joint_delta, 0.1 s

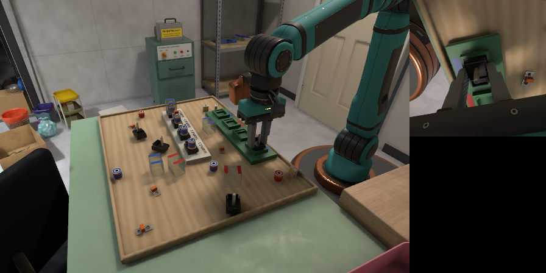R joints -28 4 103 0 73 100, 614 289 888, 0 0 -100, 96 29 0, 29. Camera 816 833 1263, -9 -84 -54, -99 11 0

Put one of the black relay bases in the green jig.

R500501501500499500516
